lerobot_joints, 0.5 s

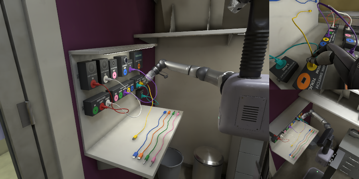R joints 83 66 110 61 -62 -65 -112, 609 -395 216, 67 -14 -73, 11 99 -9, 0, tips 18 31 106, 16 36 103, 5 38 52, -9 36 46. Torso joints 801. Base. Camera 163 663 534, 42 -86 -30, -90 -43 -4
{"j1.pos": 82.7, "j2.pos": 65.9, "j3.pos": 109.7, "j4.pos": 61.2, "j5.pos": -62.5, "j6.pos": -64.6, "j7.pos": -111.8, "grip.pos": 0, "thumb_x.pos": 17.9, "thumb_y.pos": 30.9, "thumb_z.pos": 105.9, "index_x.pos": 15.6, "index_y.pos": 35.8, "index_z.pos": 103.0, "middle_x.pos": 5.4, "middle_y.pos": 38.3, "middle_z.pos": 52.3, "ring_x.pos": -9.1, "ring_y.pos": 36.3, "ring_z.pos": 46.5, "t1.pos": 801.0, "forward.pos": 0.0, "left.pos": 0.0, "turn_left.pos": 0.0}

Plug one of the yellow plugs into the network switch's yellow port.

{"j1.pos": 83.2, "j2.pos": 65.7, "j3.pos": 109.1, "j4.pos": 60.8, "j5.pos": -62.3, "j6.pos": -64.8, "j7.pos": -112.0, "grip.pos": 0, "thumb_x.pos": 15.1, "thumb_y.pos": 58.4, "thumb_z.pos": 94.0, "index_x.pos": 18.3, "index_y.pos": 18.7, "index_z.pos": 93.0, "middle_x.pos": 5.4, "middle_y.pos": 38.4, "middle_z.pos": 52.2, "ring_x.pos": -9.2, "ring_y.pos": 36.3, "ring_z.pos": 46.4, "t1.pos": 801.9, "forward.pos": 0.8, "left.pos": 0.0, "turn_left.pos": 0.1}
